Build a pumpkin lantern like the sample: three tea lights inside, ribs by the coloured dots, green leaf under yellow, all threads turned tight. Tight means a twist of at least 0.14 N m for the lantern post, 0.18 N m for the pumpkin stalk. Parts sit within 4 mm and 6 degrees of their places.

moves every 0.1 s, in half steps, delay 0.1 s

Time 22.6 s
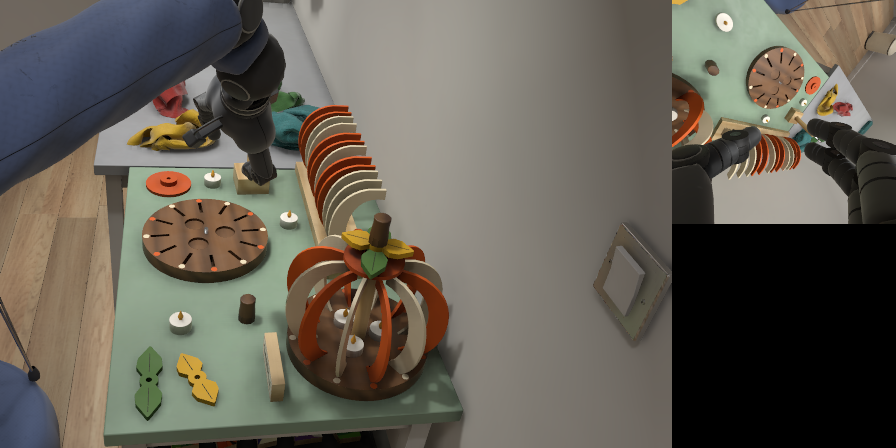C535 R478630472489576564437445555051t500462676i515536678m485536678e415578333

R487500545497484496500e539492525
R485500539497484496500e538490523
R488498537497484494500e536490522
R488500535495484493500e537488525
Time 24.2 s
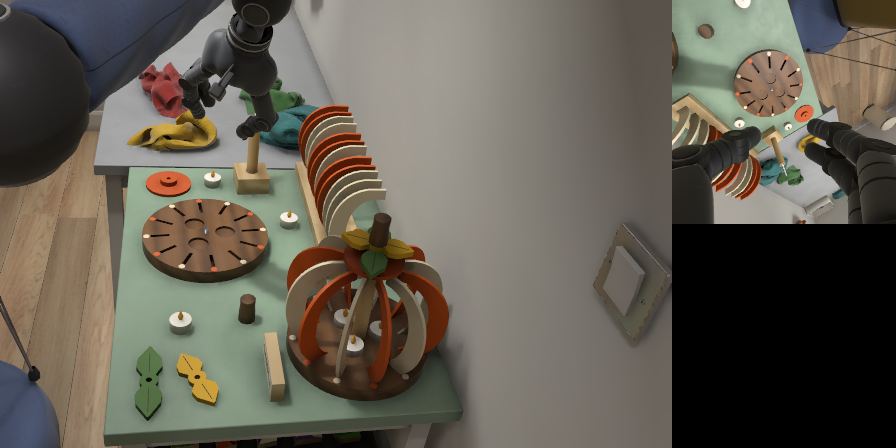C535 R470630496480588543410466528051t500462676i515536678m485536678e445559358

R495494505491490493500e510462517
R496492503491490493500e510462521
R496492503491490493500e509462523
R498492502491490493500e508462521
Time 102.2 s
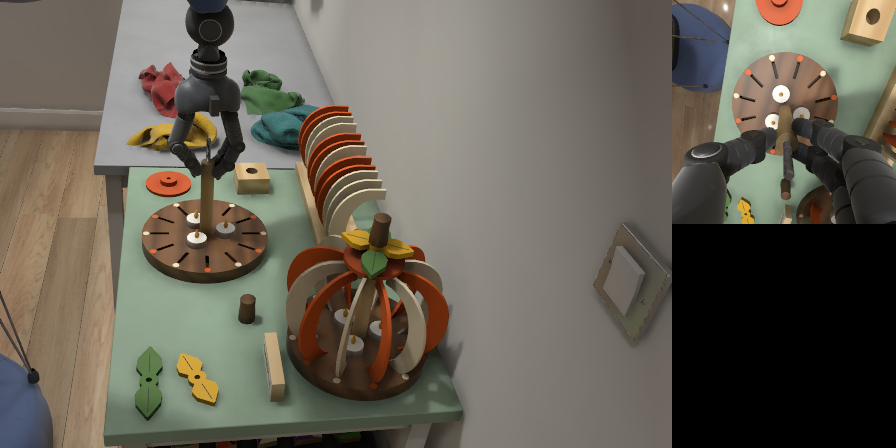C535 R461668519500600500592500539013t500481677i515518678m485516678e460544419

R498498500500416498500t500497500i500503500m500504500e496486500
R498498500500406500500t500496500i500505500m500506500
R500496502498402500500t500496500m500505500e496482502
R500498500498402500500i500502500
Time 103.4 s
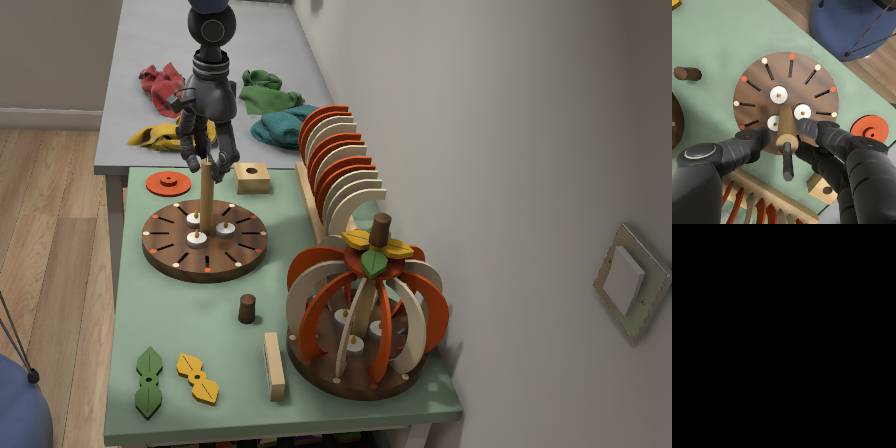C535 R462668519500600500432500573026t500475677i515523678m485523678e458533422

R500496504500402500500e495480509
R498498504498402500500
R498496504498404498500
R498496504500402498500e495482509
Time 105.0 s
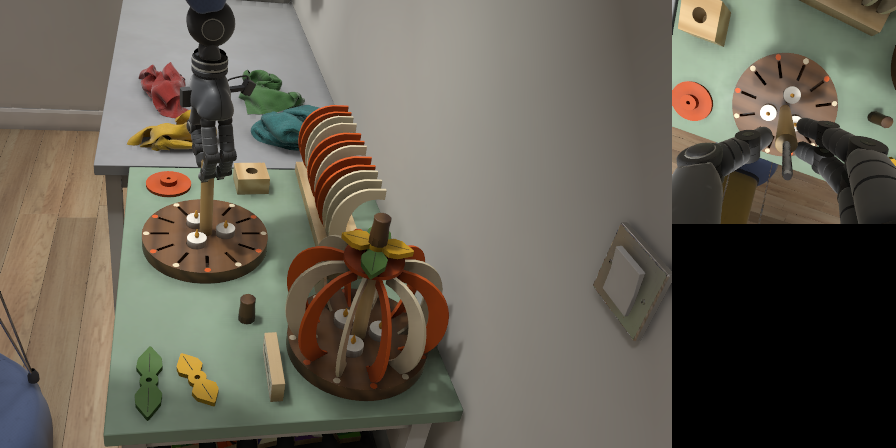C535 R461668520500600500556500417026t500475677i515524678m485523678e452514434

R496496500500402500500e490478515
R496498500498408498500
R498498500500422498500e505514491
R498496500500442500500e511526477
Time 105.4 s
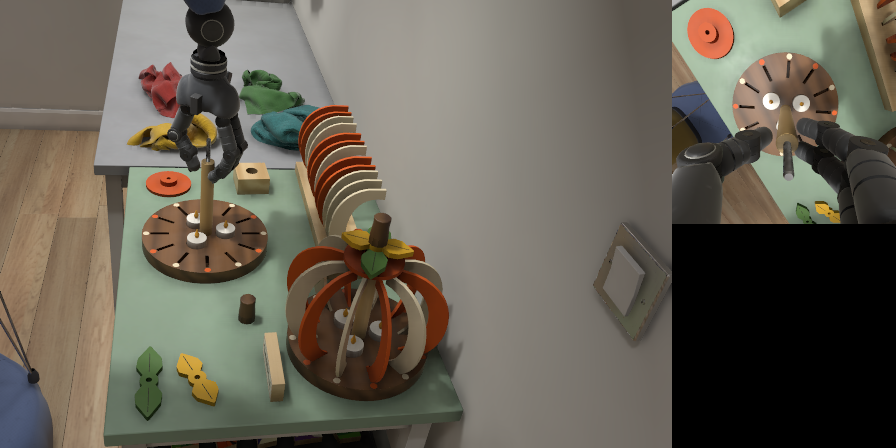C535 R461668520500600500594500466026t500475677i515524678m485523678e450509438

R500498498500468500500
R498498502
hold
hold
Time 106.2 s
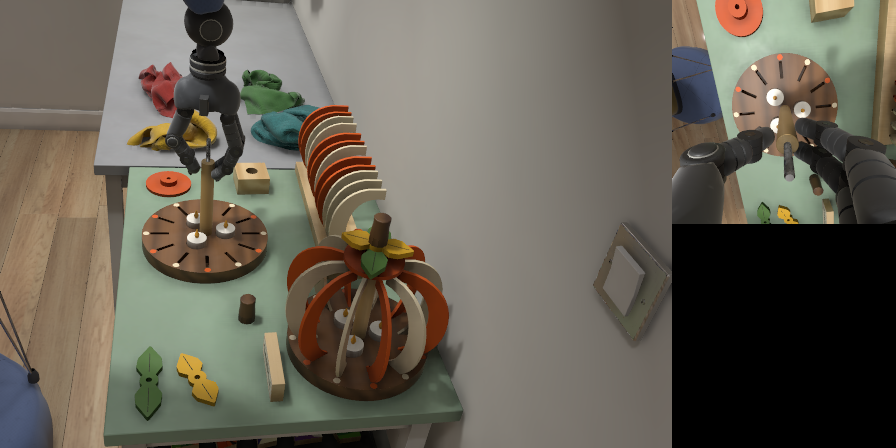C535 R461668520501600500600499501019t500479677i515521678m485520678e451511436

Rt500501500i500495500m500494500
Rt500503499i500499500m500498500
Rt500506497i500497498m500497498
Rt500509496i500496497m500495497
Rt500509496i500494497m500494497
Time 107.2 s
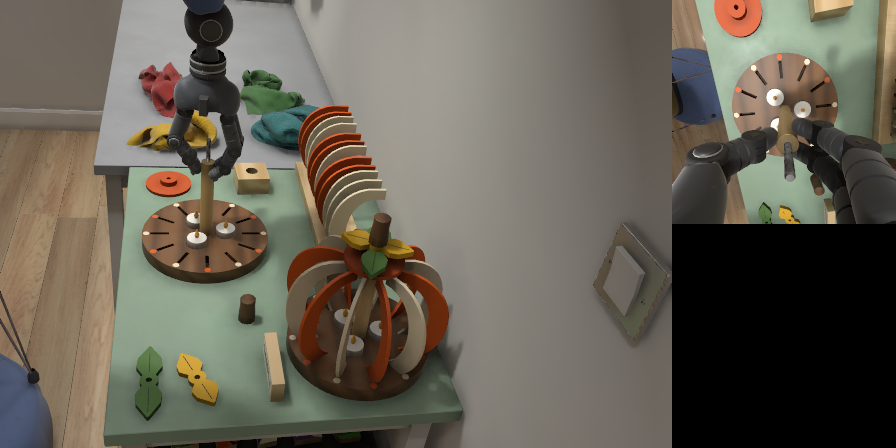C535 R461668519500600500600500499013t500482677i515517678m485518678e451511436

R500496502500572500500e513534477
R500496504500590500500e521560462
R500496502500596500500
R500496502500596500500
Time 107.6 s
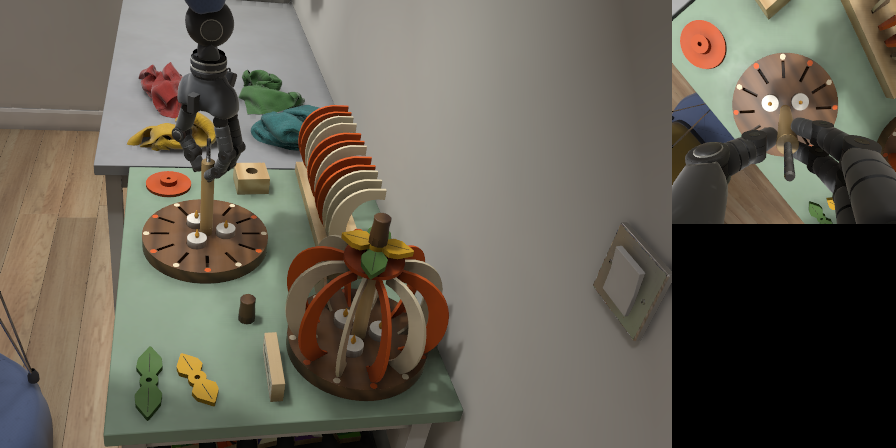C535 R461668520500600500589500455013t500482677i515517678m485517678e453518431

R498496502500598500500
R498496502500598500500e508524487
R498498502500598500500
R498496502500602500500
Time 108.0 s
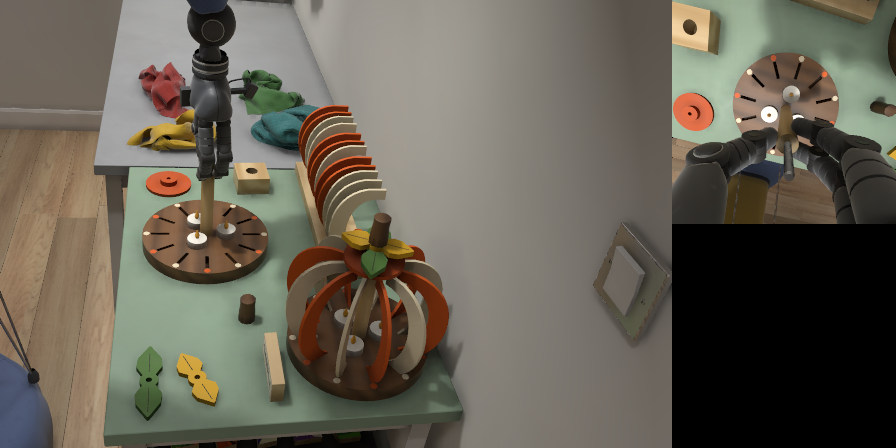C535 R462668520500600500529500404013t500482677i515517678m485517678e455525427

R498496502500602500500e508524487
R498498500500600500500
R498496502500598500500
R498496500500598500500e505526491
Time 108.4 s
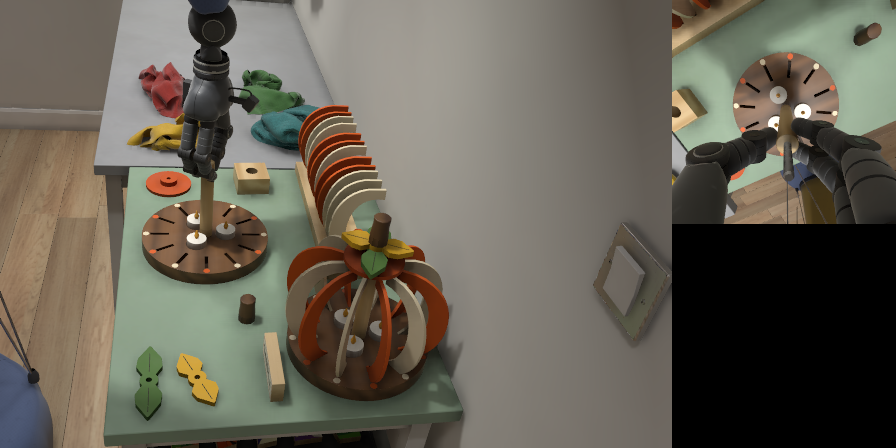C535 R462668520500600500465500406012t500482677i515517678m485517678e457530425

R498496500500598500500
R498496502500598500500e503520488
R496496502500596500500
R496496502500596500500
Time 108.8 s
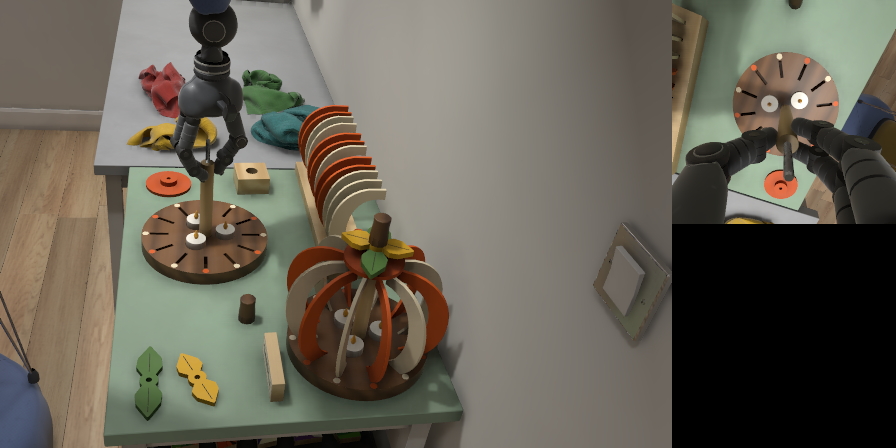C535 R462668519500600500408500461013t500482677i515517678m485517678e458534422

R496496502500596500500e503516488
R498496502500594500500e500500496
R498496502500594500500e500502496
R496496503500594500500
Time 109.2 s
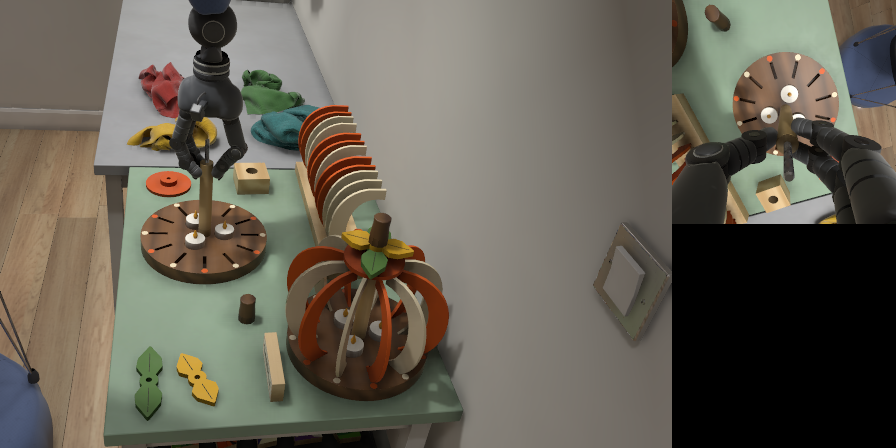C535 R462668519500600500405500530013t500482677i515517678m485517678e458537421

R496496502502596500500e501520488
R498496502502596500500
R498496502500596500500
R496496502500596500500e503520492
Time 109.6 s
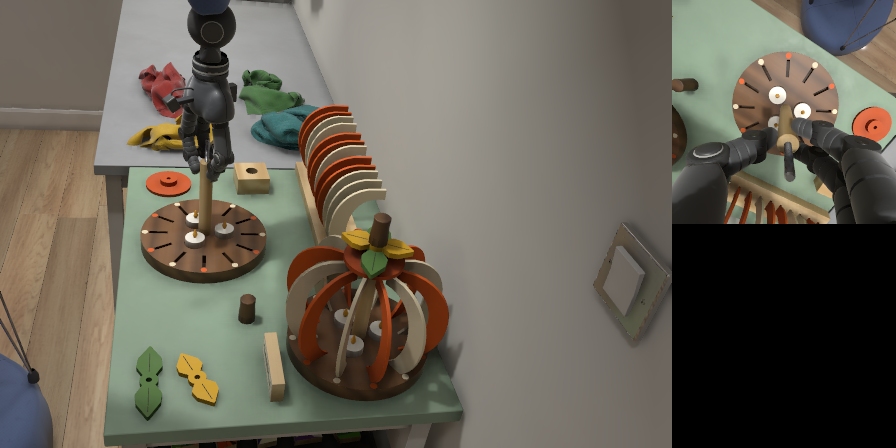C535 R462668519500600500447500585012t500482677i515517678m485517678e459540419

R498496504500598500500
R498496502500598500500e503520492
R498496502500596500500
R498496504500596500500e503518492
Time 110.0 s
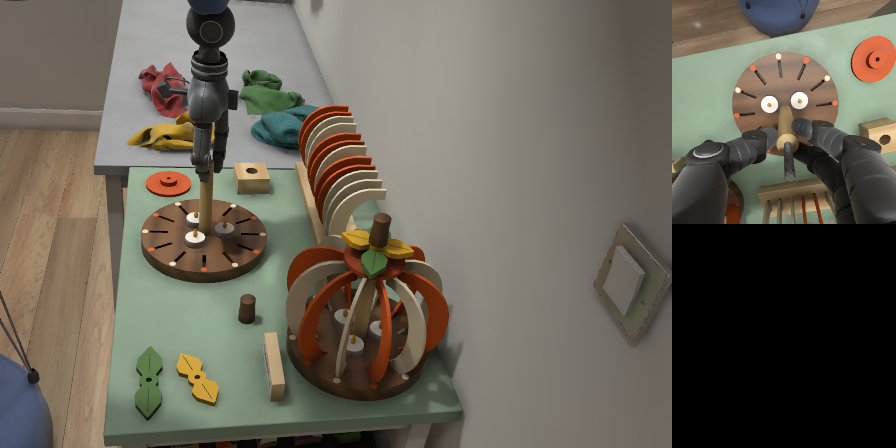C535 R461668519500600500515500599012t500482677i515517678m485517678e460544418

R498496502500596500500
R498496504500598500500e503520492
R498496502500592500500e500506496
R498496502500574498500e498492500
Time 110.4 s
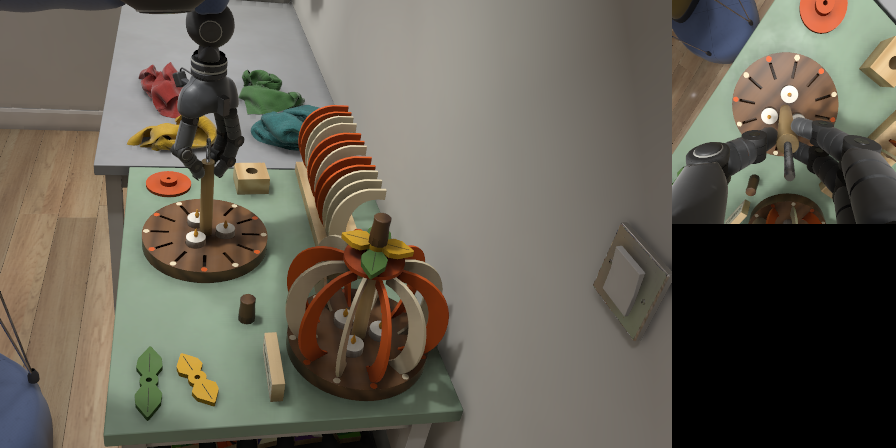C535 R461668519500600500576500565012t500482677i515517678m485517678e460547418

R500496502500552498500
R498496502500526500500
hold
hold
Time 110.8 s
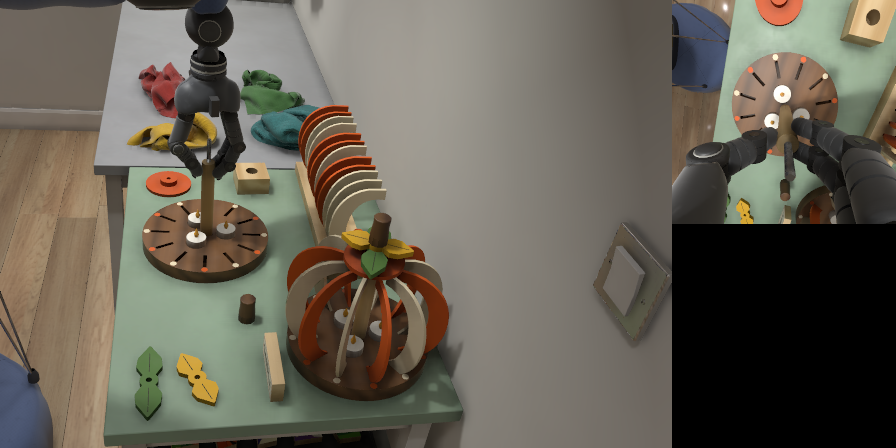C535 R461668519500600500593500538012t500482677i515517678m485517678e460547418

Rt500507497i500496499m500495498
R498496500500492500500t500503499i500498499m500498499
R500496500500468500500t500499500i500501500m500501500e497492496
R500496500500440500500t500498500i500502500m500502500
R500496500500418498500t500497500i500503500m500504500
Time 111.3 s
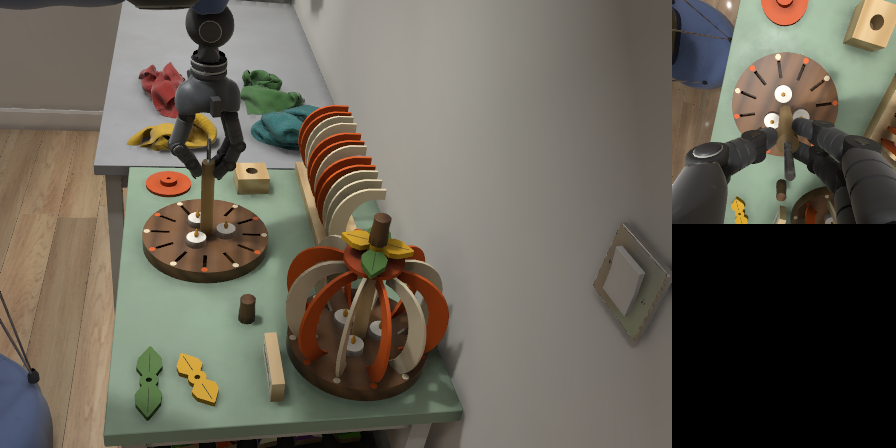C535 R461668519500600500588500547014t500482677i515518678m485518678e460546418

R500498500500408498500t500496500i500504500m500505500e496484502
R500498502498404500500t500494500i500505500m500505500
R498496502498402500500t500496500m500503500
R498498502500404500500t500498499i500501500e496486502
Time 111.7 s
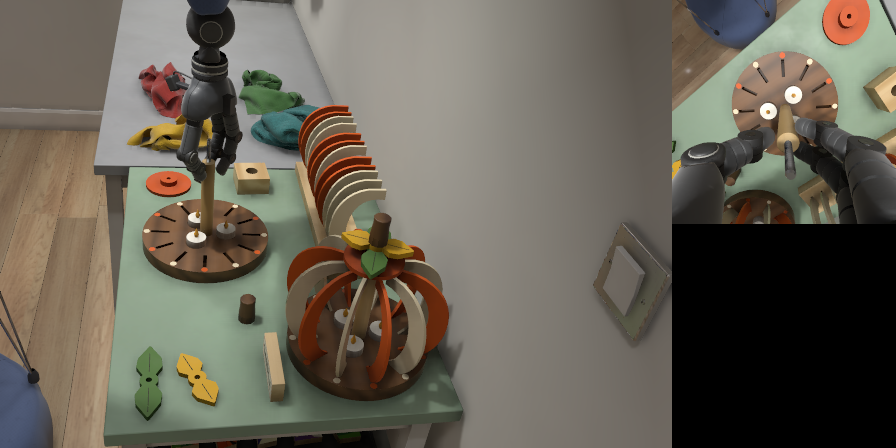C535 R462668519500600500542500591023t500477677i515523678m485522678e459542419

R500498502500404500500
R500496502498404500500
R498498504498404500500e499486508
R500498504500404500500
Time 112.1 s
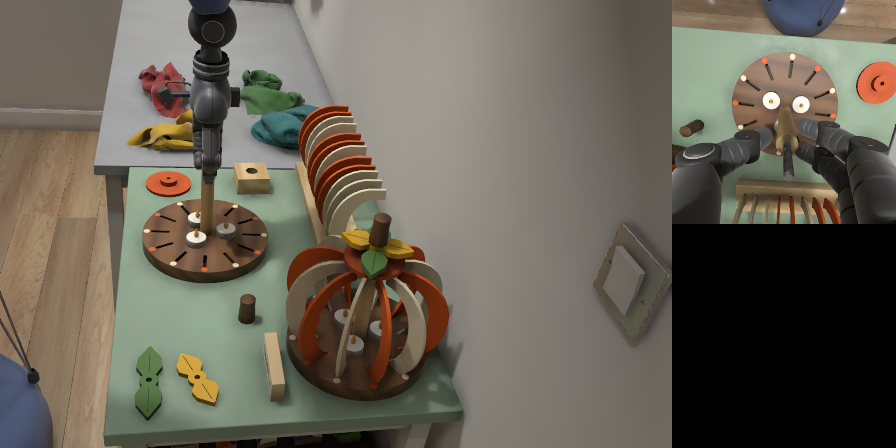C535 R462668519500600500472500596026t500475676i515524678m485524678e459539420

R500498502500404498500e496482503
R500496502500404498500
R498496502500404500500
R498498504500404500500e497486512
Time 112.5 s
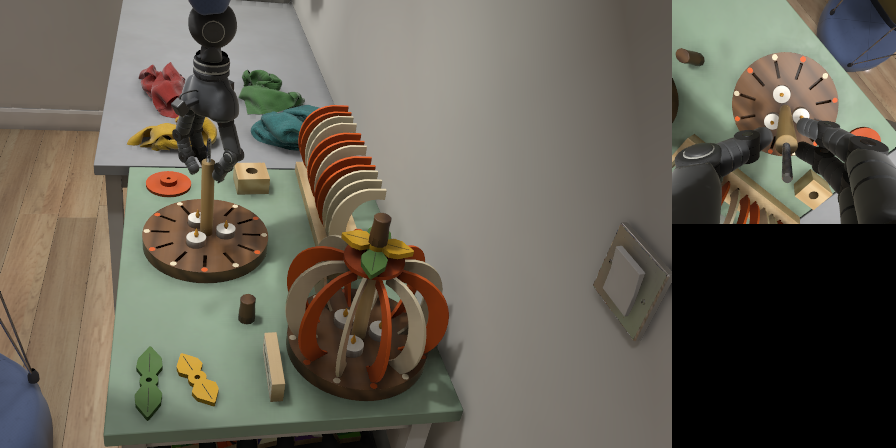C535 R462668519500600500421500562026t500475676i515524678m485524678e458534422

R498498504500404498500
R498496504498402498500e495478509
R498498504498400500500
R498498504500400500500e495480511
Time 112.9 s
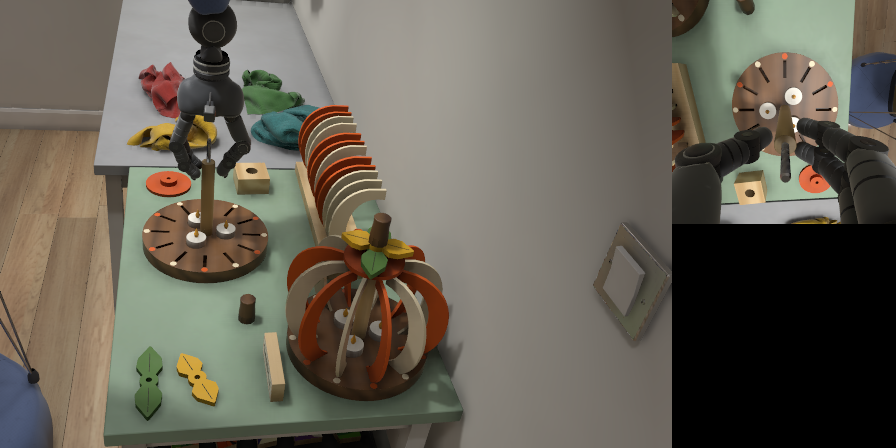C535 R462668520500600500401500486026t500475676i515524678m485524678e457530425

R496496503500402500500
R496496503500414500500
R496498503500436500500
R498498502500462500500
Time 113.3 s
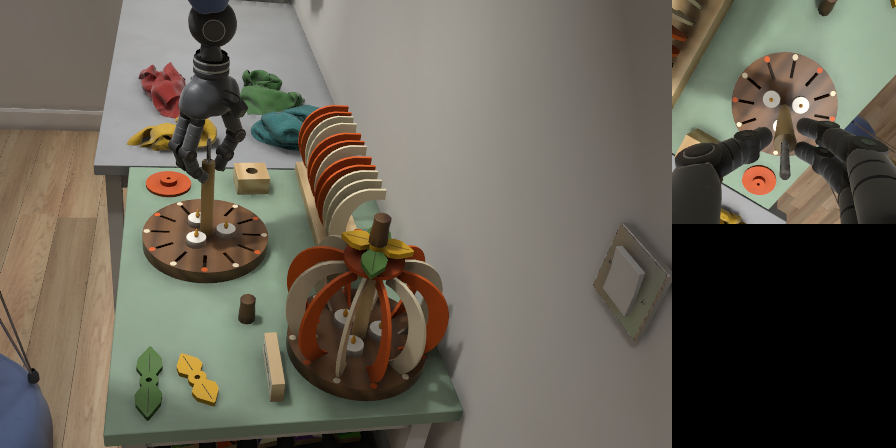C535 R462668520500600500433500426026t500475676i515524678m485524678e456526427

R498498502
hold
hold
Rt500502500i500497500m500497500
Rt500504500i500495500m500495500
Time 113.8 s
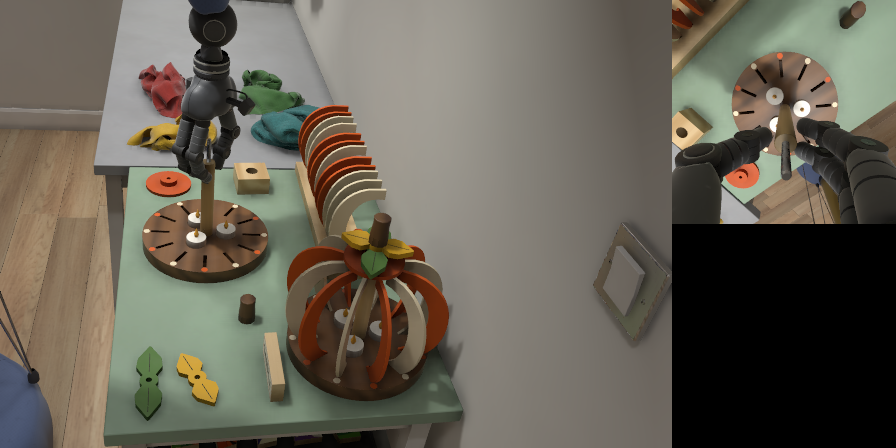C535 R462668520500600500446500416026t500475676i515524678m485524678e456525428

Rt500504500i500495500
Rt500504500i500495500m500495500
Rt500504500i500495500m500495500
Rt500499500i500495500m500495500
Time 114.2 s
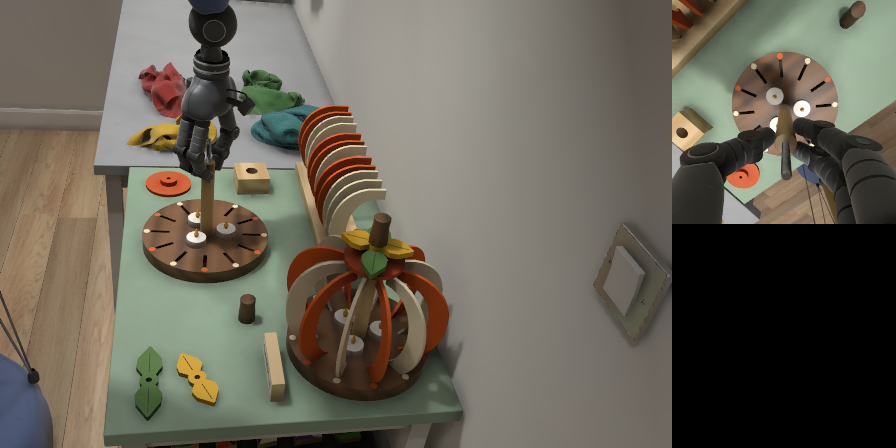C535 R462668520500600500446500416018t500479676i515519678m485519678e456525428

Rt500499500i500499500m500495500
Rt500501499i500498499m500499499
Rt500506499i500497499m500498499
Rt500508498i500495498m500498498
Rm500497499
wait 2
R498496502500504500500m500496499e498496500
R498496502500514500500e500500498
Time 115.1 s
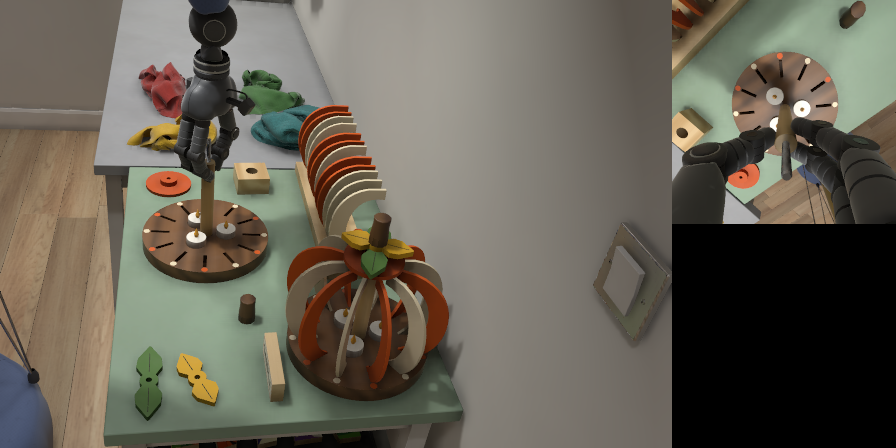C535 R462668520500600500446500416013t500480677i515517678m485515678e456525428

R498496500500542500500
R498498500500574500500
R498498500500592500500i500494498e506524485
R498498500500598500500t500507498
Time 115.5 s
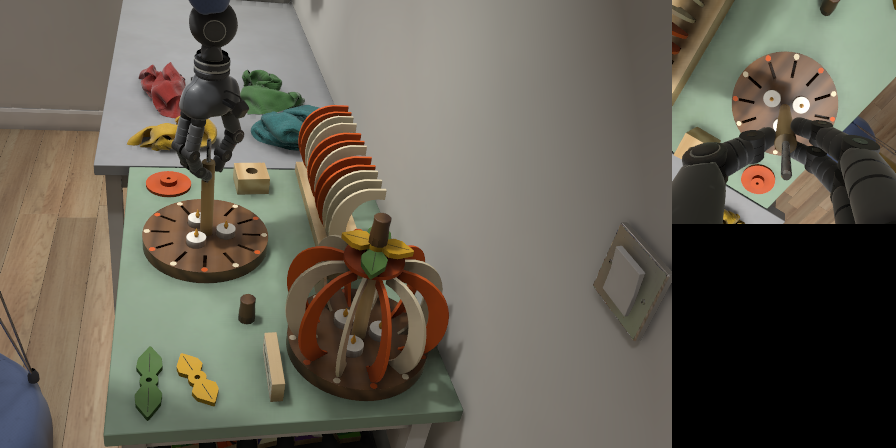C535 R462668520500600500424500435013t500480677i515517678m485515678e456527426

R496498500500598500500t500508497i500493497m500496498e505524489
R496496500500596500500i500493498
R496498498500596500500
R496498500500596500500i500494498e505524491
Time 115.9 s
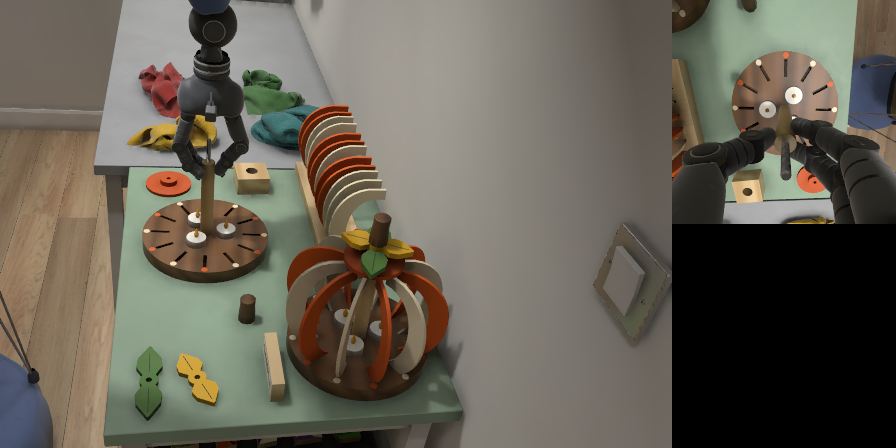C535 R462668520500600500400500502013t500480677i515516678m485514678e457531424

R494496499500598500500
R494496499500590500500e503520490
R494498501500574500500
R496496502500550500500
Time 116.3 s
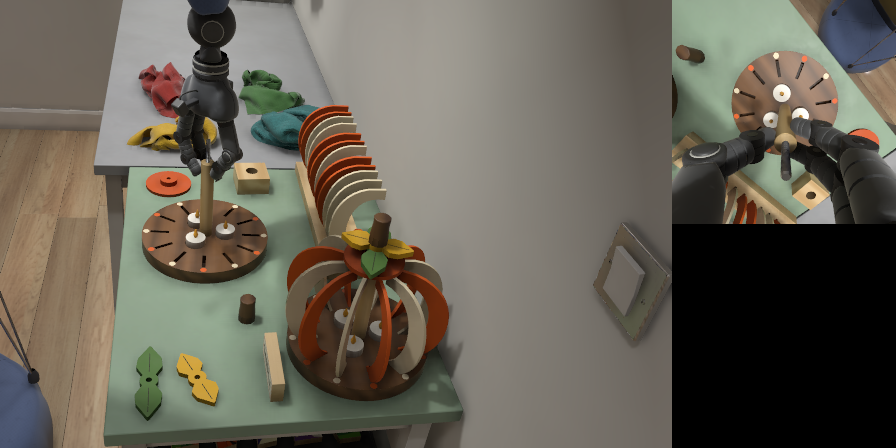C535 R462668519500600500425500566013t500480677i515516678m485514677e458536422

hold
hold
R496496503500500500500t500507497
Rt500508497m500496499
hold
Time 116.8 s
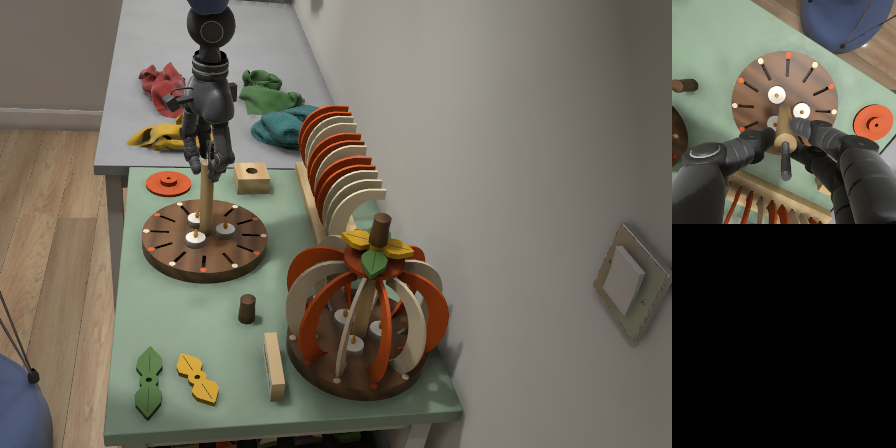C535 R462668519501600500441500581013t500480677i515516678m485515677e459537421

Rt500515494i500490496m500491497
Rt500523490i500483493m500485494
R496498502t500527487i500480491m500482492
R496500503i500480491
R496500503500508500500
R496500503500522500500e502506498
R496502503500546500500
R496502503500572500500e505520493
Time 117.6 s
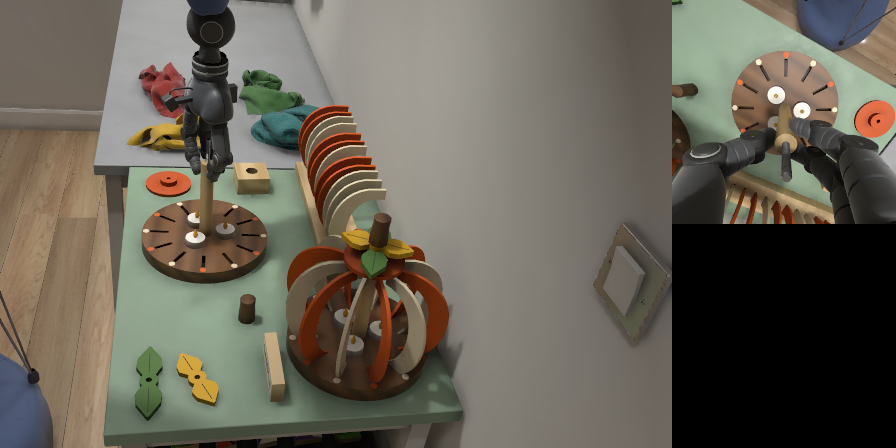C535 R462669519501600500445500583010t500481676i515515678m485513677e459537421

R496502503502582502500
R496502503502570500500e503520492
R496502503500548500500
R497502506500524500500
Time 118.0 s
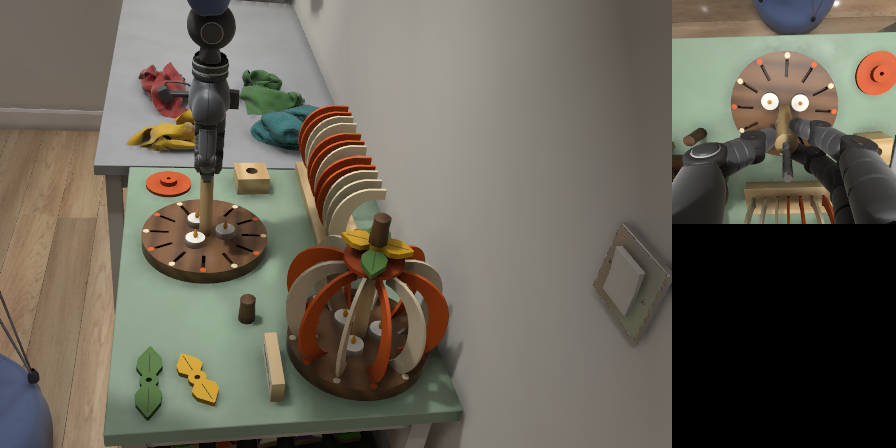C535 R462669519500600500496500600010t500482676i515514677m485514677e459541420

hold
Ri500484493m500481493
hold
R498502504500508500500
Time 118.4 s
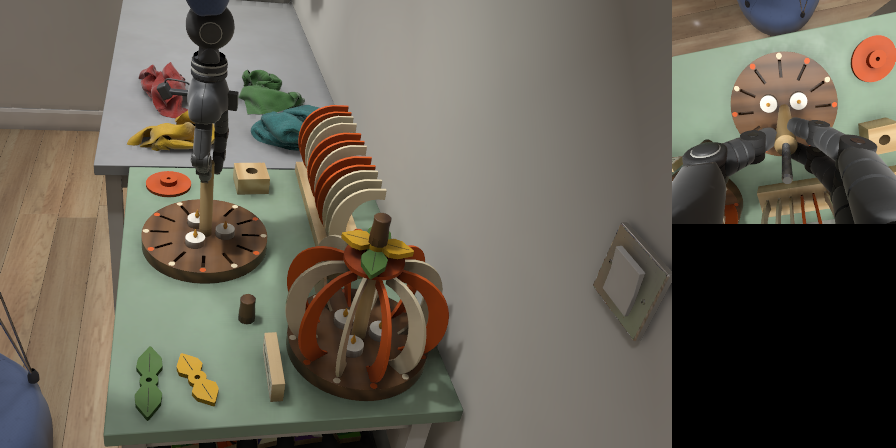C535 R461669519500600500506500600009t500482676i515513677m485514677e459541420

R498502504500524500500
R498502504500538500500
R500502504500546500500e502512498
R500502504500538500500
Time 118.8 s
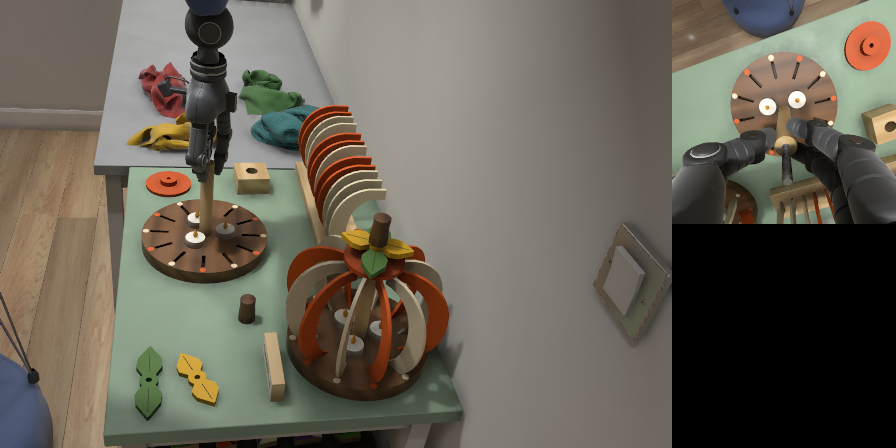C535 R461669519500600500524500597009t500482676i515511677m485515678e460542419

R502502502500520500500t500526487i500487494m500478490
hold
hold
Rt500515494i500493497m500487495
Rt500501500i500499500m500498500
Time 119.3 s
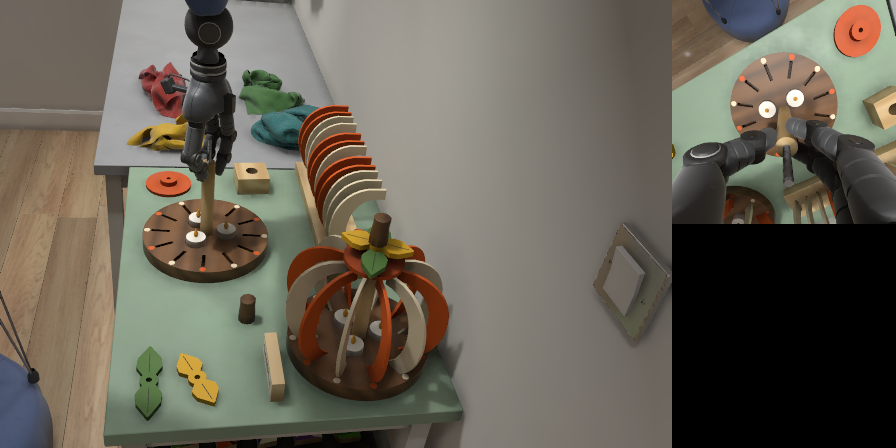C535 R461669519501600501536499593010t500482676i515511677m485517678e460543419

R500500502t500498500i500501500m500501500
Rt500497500i500503500m500502500
Rt500497500i500504500m500503500
Rt500493500i500512501m500507500
Rt500491500i500515501m500508500
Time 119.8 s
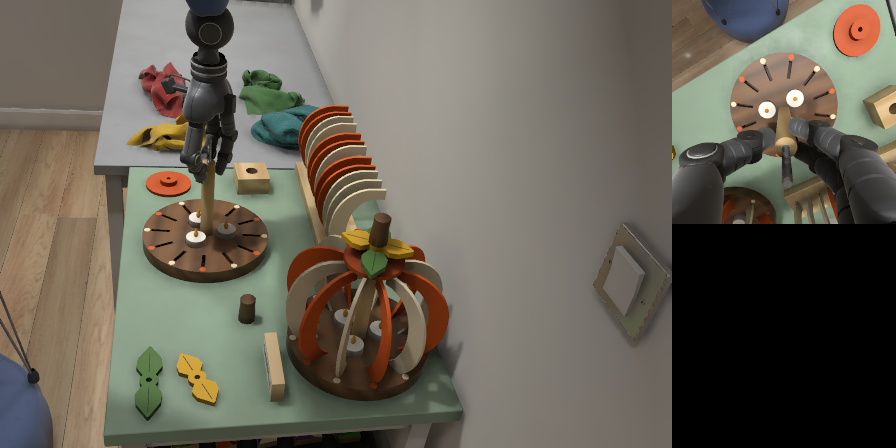C535 R461669520500600500537500593017t500478676i515514677m485520678e460543419

Rt500495500i500516501m500506500
Ri500508501
Ri500501500
hold
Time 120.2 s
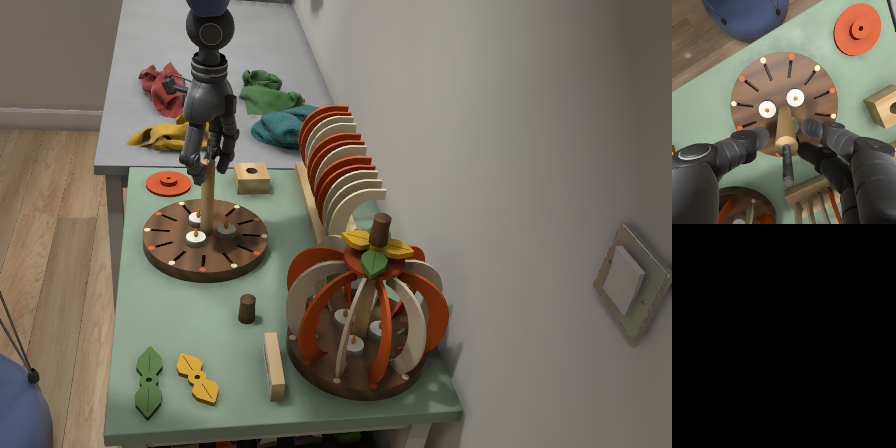C535 R461669519500600500537500593034t500472676i515529678m485527678e460543419

hold
R498492502
R498484502
R498470502
R496452502
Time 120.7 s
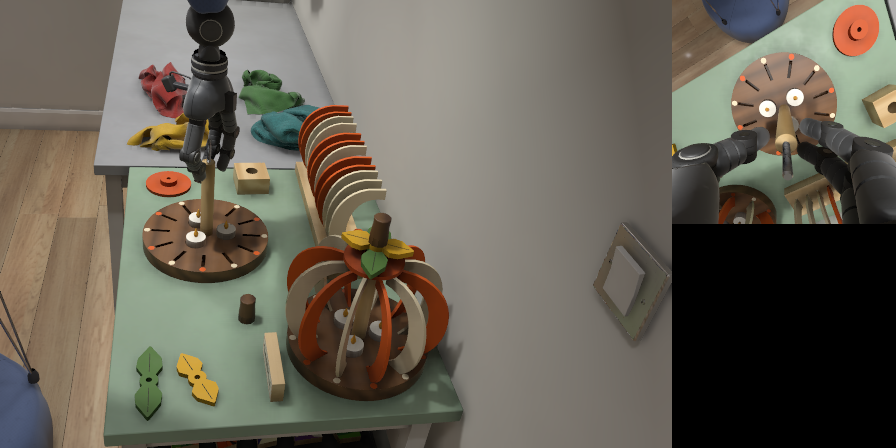C535 R461667519500600500537500593033t500472676i515527678m485527678e460542419

R500434500e481446494
R508426499498498500500e472416501
R524430499498494498500e474428501
R547446498500490496500e481460492
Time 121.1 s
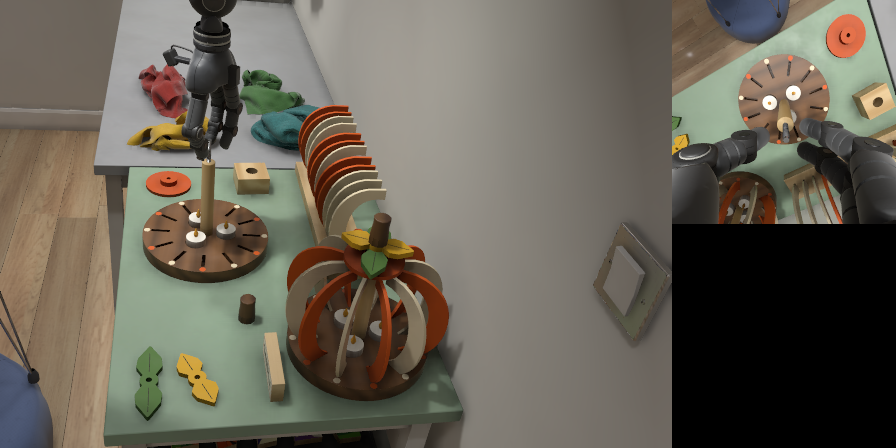C535 R463654519501600500536499593033t500472676i515527678m485527678e456531418

R571470494501484494500e492488487
R594494491503478492500e497502490
R606508491503474492500
R612514489503474490500
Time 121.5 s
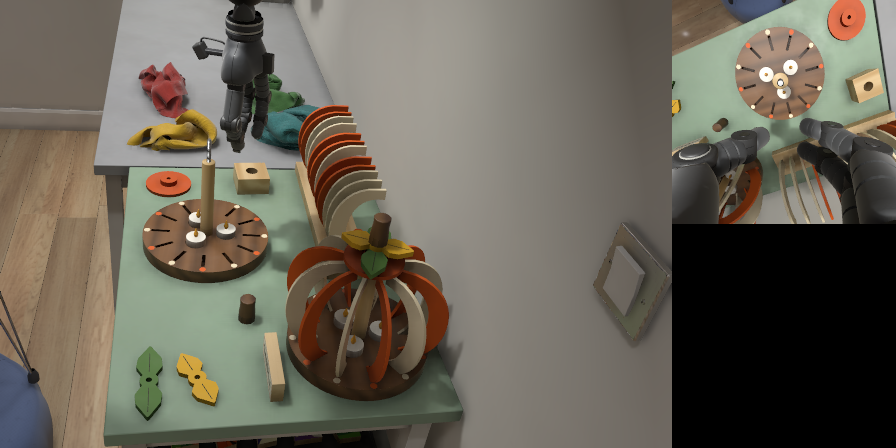C535 R480650517505600502523497597033t500472676i515527678m485527678e453525417

R614516490503474488500e512540487
R614518488503474488500e512540487
R612518489505474489500e511532495
R612516489505472489500e510526501
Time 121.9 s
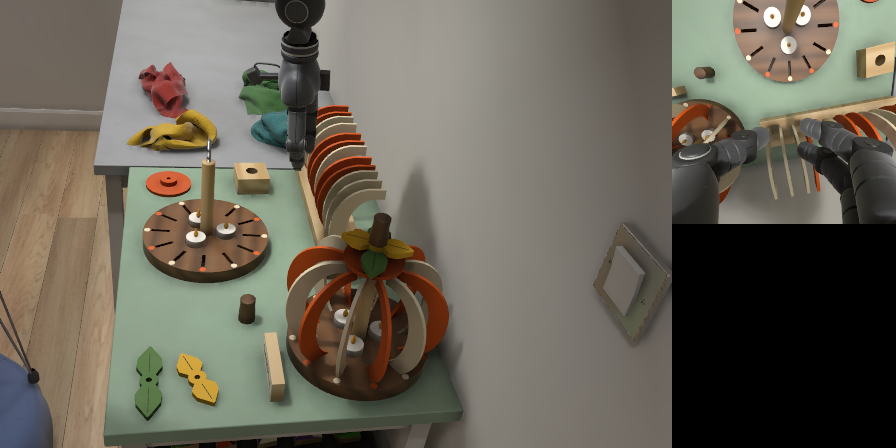C535 R505654515510599506503494600033t500472676i515527678m485527678e455531416

R604516490505474489500e510528501
R592516491505478491500e510526503
R571512494505484493500
R547508498503488494500
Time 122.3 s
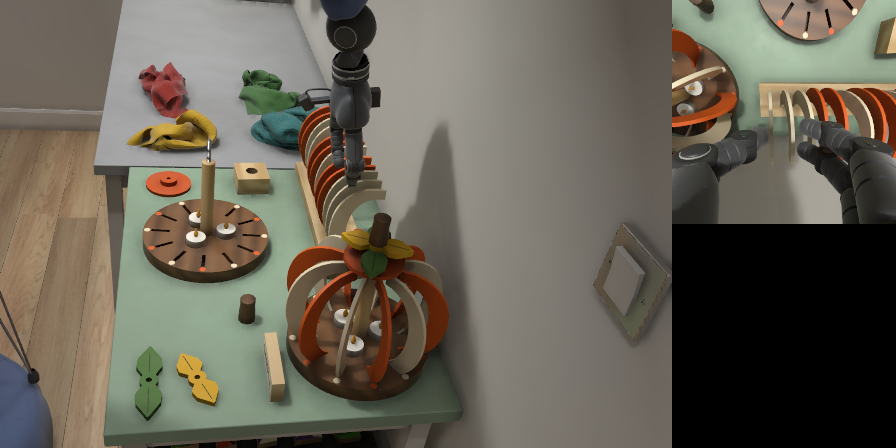C535 R527657513513598512485490598033t500472676i515527678m485527678e457535417

R522506499
R508500501500498496500
hold
hold
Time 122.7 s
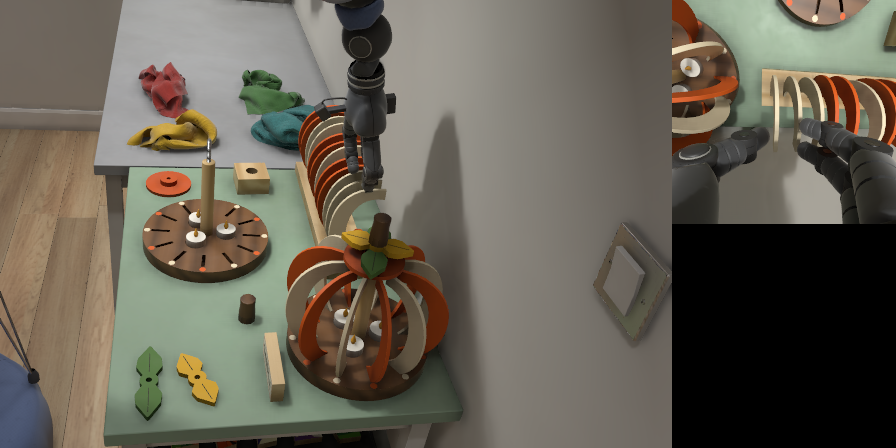C535 R532659512515598513480490598033t500472676i515527678m485527678e458537417

hold
R498500500t500507500i500493500m500494500
R498502500t500510500i500490500
R498504500t500504500i500496500
